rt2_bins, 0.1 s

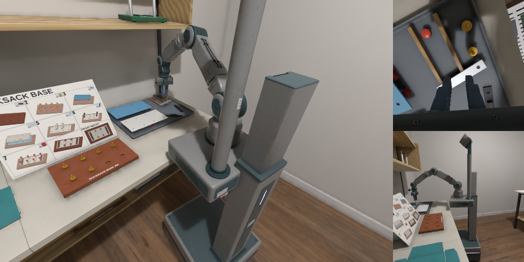R 692 -42 79, 0 1 -100, -18 -98 -1, 21. Base. Camera -375 513 593, 64 -53 -56, -59 -80 8

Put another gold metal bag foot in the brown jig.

0 133 121 123 128 127 133 206 128 128 128
